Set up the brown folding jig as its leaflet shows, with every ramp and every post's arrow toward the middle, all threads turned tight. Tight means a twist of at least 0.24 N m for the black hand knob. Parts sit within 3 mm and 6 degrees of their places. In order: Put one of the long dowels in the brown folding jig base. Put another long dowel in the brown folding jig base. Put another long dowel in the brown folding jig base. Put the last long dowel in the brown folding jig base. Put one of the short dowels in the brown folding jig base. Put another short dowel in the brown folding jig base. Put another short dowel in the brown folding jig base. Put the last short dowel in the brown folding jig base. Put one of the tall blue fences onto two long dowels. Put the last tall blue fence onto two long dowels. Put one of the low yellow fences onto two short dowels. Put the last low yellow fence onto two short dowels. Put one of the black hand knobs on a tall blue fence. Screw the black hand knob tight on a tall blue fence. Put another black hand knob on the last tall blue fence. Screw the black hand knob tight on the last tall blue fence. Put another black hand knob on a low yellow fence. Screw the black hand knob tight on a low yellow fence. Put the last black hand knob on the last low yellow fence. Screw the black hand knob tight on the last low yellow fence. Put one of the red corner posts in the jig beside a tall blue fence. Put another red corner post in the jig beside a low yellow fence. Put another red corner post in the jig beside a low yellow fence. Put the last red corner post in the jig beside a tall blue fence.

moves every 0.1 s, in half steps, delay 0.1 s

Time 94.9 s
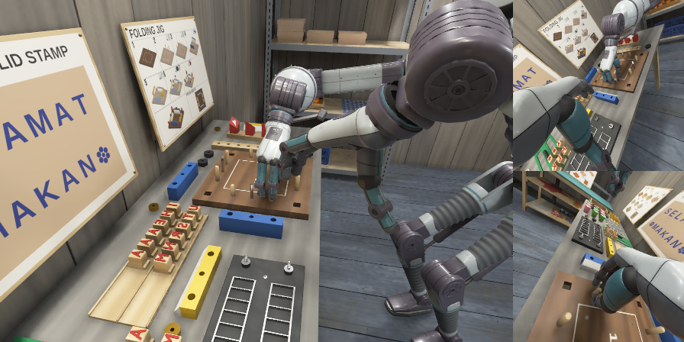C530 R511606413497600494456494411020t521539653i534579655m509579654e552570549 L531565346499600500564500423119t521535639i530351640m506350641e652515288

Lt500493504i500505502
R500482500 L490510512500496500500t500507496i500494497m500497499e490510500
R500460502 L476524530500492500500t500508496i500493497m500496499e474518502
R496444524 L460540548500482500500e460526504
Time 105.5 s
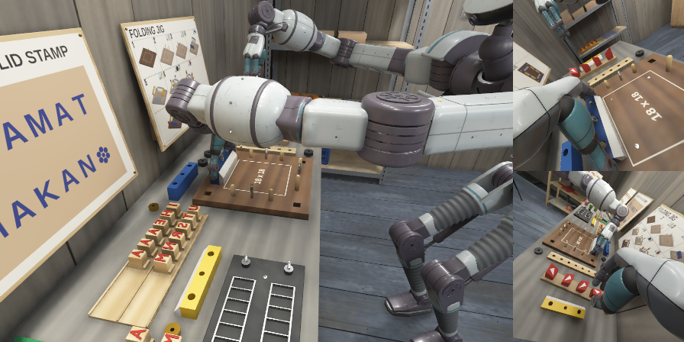C530 R499567544501600500465500406019t521538653i534578655m509578654e601549609 L476604448507600501480503402119t522526645i530360648m506362651e561547374

hold
L500502500t503496502i499513505m501510502
Lt498499501i500504502m500503501
Lt499500500i500500499m500499500
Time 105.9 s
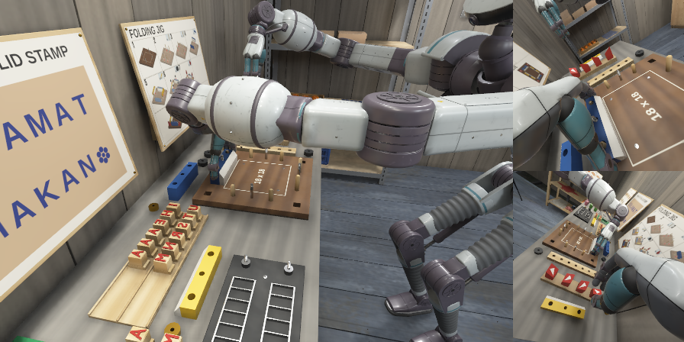C530 R499567544501600500465500406019t521538653i534578655m509578654e601549609 L476604448507600501480503402119t523527645i530360648m506362651e561547374

Lt497500499i500500499m500499499
Lt500500499i500500499m500499499
Lt499501499i500499500
Lt497502498i500497498m500498498
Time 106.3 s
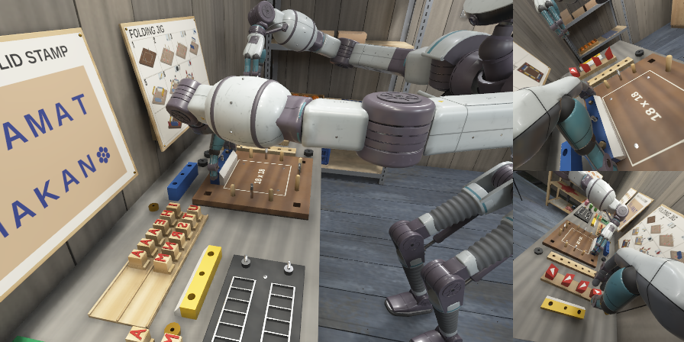C530 R499567543501600500465500406019t521538653i534578655m509578654e601549609 L476604448507600501480502402119t522529643i530358646m506359650e561547374

Lt498506496i500494495m500492493
Lt498508493i500492493m500488489
Lt501505496m500492493
Lt501501499i499497498
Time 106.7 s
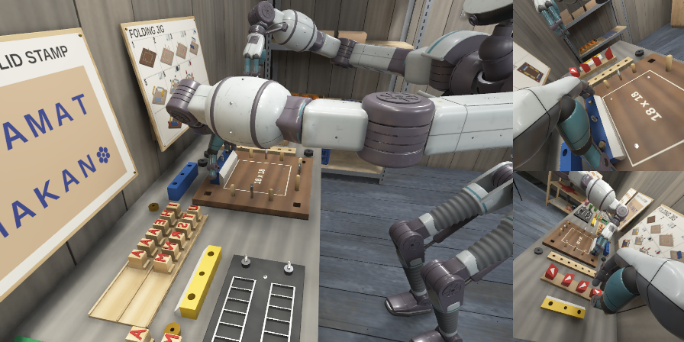C530 R499567544501600500465500406019t521538653i534578655m509578654e601549609 L476604448507600501480503402119t520535639i530352641m506352643e561547374

hold
L500496500m500501500
L496476498
L490458494500500506500t500500501
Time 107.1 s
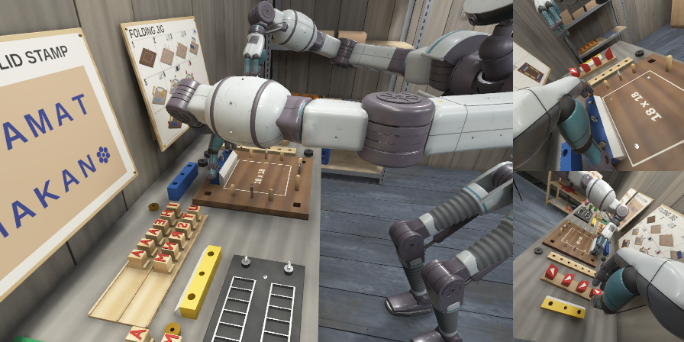C530 R499567544501600500465500406019t521538653i534578655m509578654e601549609 L476603448507600501480503402119t521536638i530349639m506349640e561547374

L464462480504500524500
L438478462506498542500t500499501e512486454
L424498452508498554500e520498434
L424510452510498560500e522518424
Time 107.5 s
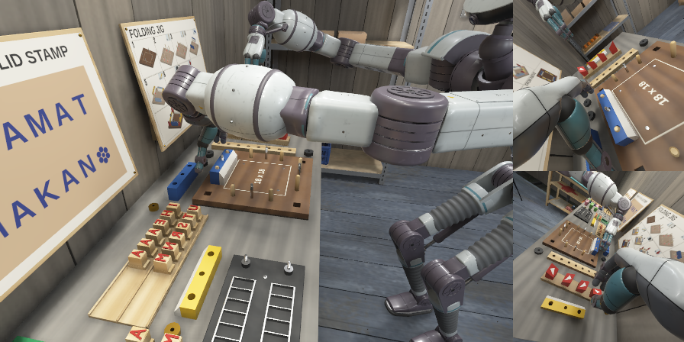C530 R499567544501600500465500406019t521538653i534578655m509578654e601549609 L465596443485599504480501402119t521536639i529349639m506349640e563544369

L434522460510500552500e520532438
L444524468508500540500
L464526480504500524500
L482526490502500512500
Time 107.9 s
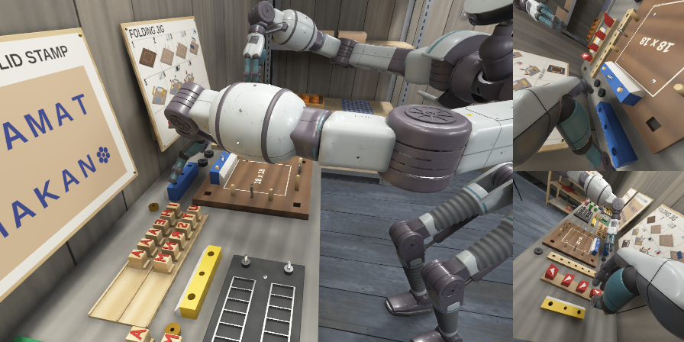C530 R499567543501600500465500406019t521538653i534578655m509578654e601549609 L450600435454588509480500402119t521535639i529349639m506349640e566548358

L492514498500500506500
hold
hold
hold
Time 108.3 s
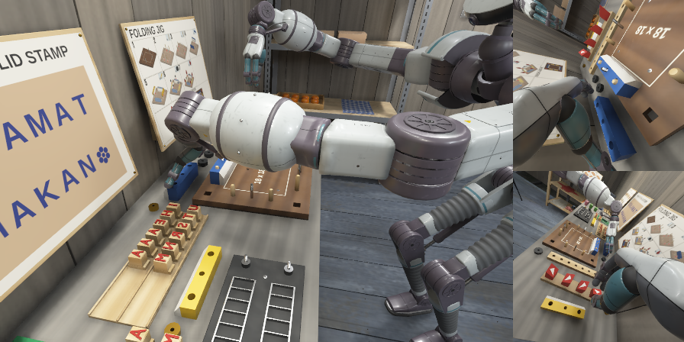C530 R499567544501600500465500406019t521538653i534578655m509578654e601549609 L448602434451586509480499402119t521535639i529349639m506349640e567551357

L500502500
hold
hold
hold
L502516498500498500500
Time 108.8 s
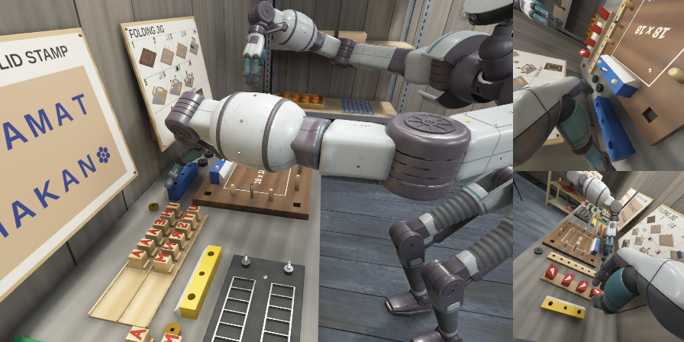C530 R499567544501600500465500406019t521538653i534578655m509578654e601549609 L448603434451586509480499402119t521535639i529349639m506349640e567552357

L502532498
L500536498502498502500
L500524500
L502514498
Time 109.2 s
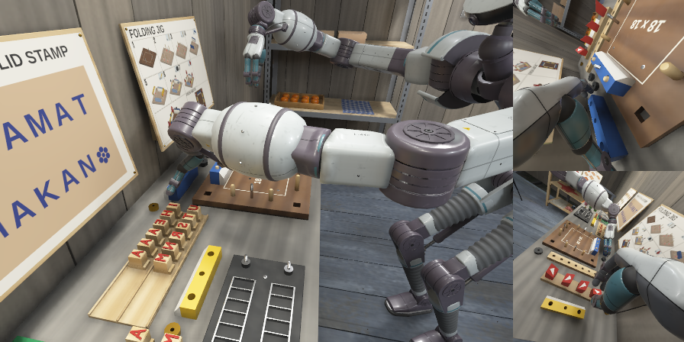C530 R498567544501600500465500406019t521538653i534578655m509578654e601549609 L448609434450586509482500402119t521535639i529349639m506349640e567555356

hold
hold
hold
Lt500499500i500503502m500501501
Lt500495502i500506504m500504504
